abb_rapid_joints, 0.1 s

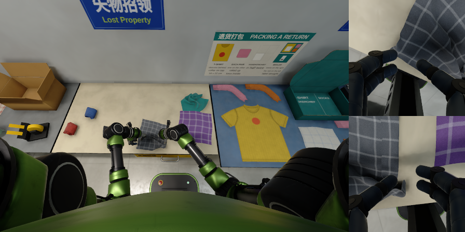R joints -37 -7 98 27 -58 118, 401 46 883, 21 -1 -98, -7 -100 0, 25, tips 0 -22 145, 12 21 146, -12 21 146. L joints 16 -16 107 39 -87 96, 375 235 884, -1 1 -100, 38 -92 -1, 26, tips 0 22 145, 12 -21 146, -12 -20 146. Torso joints 768. Base. Head 0 62. Camera 96 1 1754, 47 0 -88, 0 -100 0
T_ROB_R: MoveAbsJ [-36.5,-7.2,98.2,27.0,-58.2,118.4], vmax, fine, tool0;
T_ROB_R: g_MoveTo 25.4;
T_ROB_R: Set_thumb [0.0,-21.9,145.3];
T_ROB_R: Set_index [11.5,20.7,146.3];
T_ROB_R: Set_middle [-11.5,20.6,146.4];
T_ROB_L: MoveAbsJ [16.1,-15.6,106.9,39.3,-87.2,95.7], vmax, fine, tool0;
T_ROB_L: g_MoveTo 25.7;
T_ROB_L: Set_thumb [0.0,21.9,145.1];
T_ROB_L: Set_index [11.5,-21.3,146.0];
T_ROB_L: Set_middle [-11.5,-20.5,146.3];
Set_torso [767.9];
Set_base [0.0,0.0,0.0];
Set_head [0.0,62.1];

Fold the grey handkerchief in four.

T_ROB_R: MoveAbsJ [-33.0,-0.9,92.8,29.4,-62.2,117.7], vmax, fine, tool0;
T_ROB_R: g_MoveTo 25.6;
T_ROB_R: Set_thumb [0.0,-22.1,145.2];
T_ROB_R: Set_index [11.5,21.1,146.5];
T_ROB_R: Set_middle [-11.5,21.3,146.5];
T_ROB_L: MoveAbsJ [13.0,-14.5,106.7,40.0,-90.7,93.0], vmax, fine, tool0;
T_ROB_L: g_MoveTo 26.0;
T_ROB_L: Set_thumb [0.0,22.3,145.2];
T_ROB_L: Set_index [11.5,-21.6,146.0];
T_ROB_L: Set_middle [-11.5,-20.3,146.3];
Set_base [0.2,0.2,0.0];
Set_head [0.2,62.1];
